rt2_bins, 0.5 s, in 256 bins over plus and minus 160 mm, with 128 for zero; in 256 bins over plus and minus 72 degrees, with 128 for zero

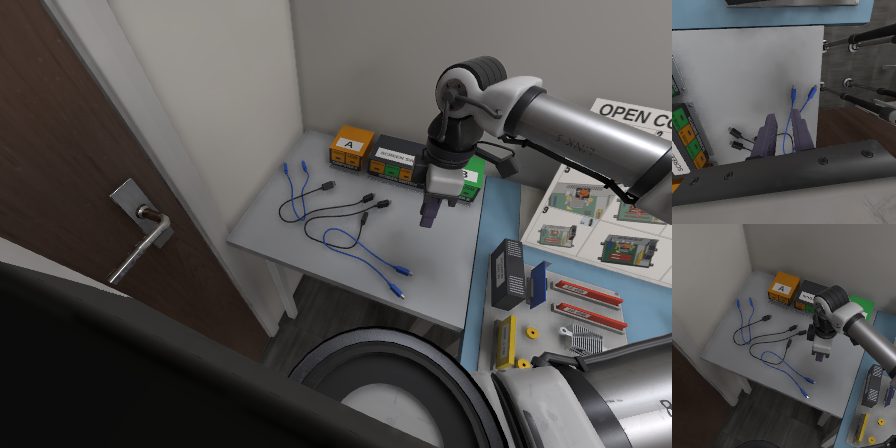R 599 -5 153, -14 -3 -99, -98 -17 15, 21. Camera 238 27 575, 54 22 -81, 37 -93 0

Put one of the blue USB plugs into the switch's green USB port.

0 131 134 110 128 130 104 207
